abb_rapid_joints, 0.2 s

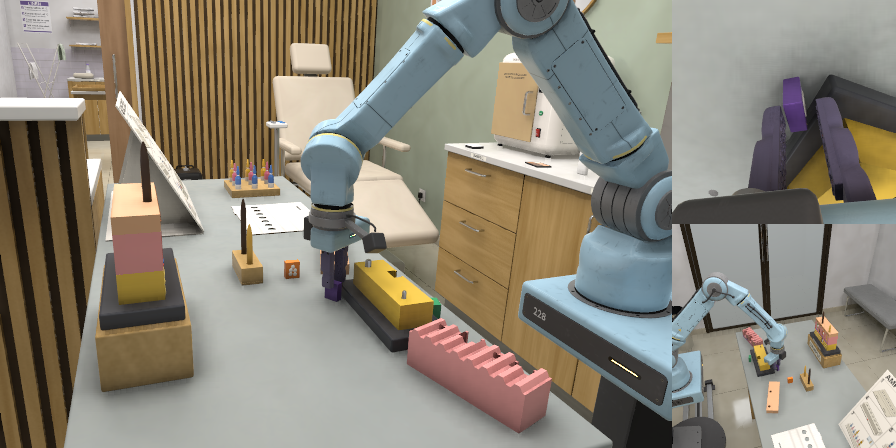R joints 0 38 -14 102 1 48 22, 568 -90 37, 0 0 -100, -83 -55 0, 21. Torso joints 503. Camera 832 620 360, -34 -89 -30, -94 35 3
MoveAbsJ [0.0,38.5,-14.5,102.4,1.5,47.6,22.1], vmax, fine, tool0;
g_MoveTo 20.9;
Set_torso [503.4];

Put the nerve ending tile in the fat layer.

MoveAbsJ [0.0,38.5,-14.5,102.4,1.5,47.5,22.1], vmax, fine, tool0;
g_MoveTo 8.8;
